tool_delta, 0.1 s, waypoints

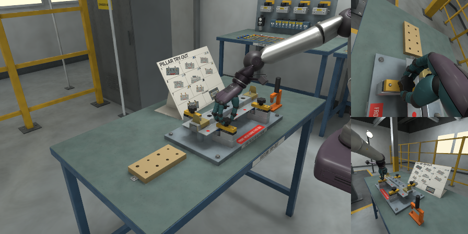R 177 483 933, 1 100 0, -94 1 -34, 28, tips 14 24 124, 24 66 125, 6 68 125, -10 40 61, -21 39 55. Base. Camera 591, -2 45 89, 100 4 0

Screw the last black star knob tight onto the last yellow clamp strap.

R500499500500500553485t504531489i497484495m500484494r500501497l500500498 B500500500
